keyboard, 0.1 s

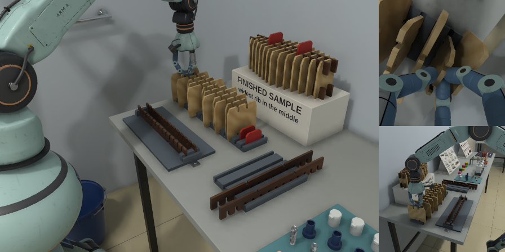R -29 461 1147, 1 100 0, -51 0 86, 6, tips 0 -14 146, 10 6 146, -6 5 147. Base. Camera 579, -3 52 86, 100 5 0

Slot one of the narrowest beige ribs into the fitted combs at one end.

> r3 z4 thumb 0 6 -4 index -6 -4 -7 middle 6 -4 -7
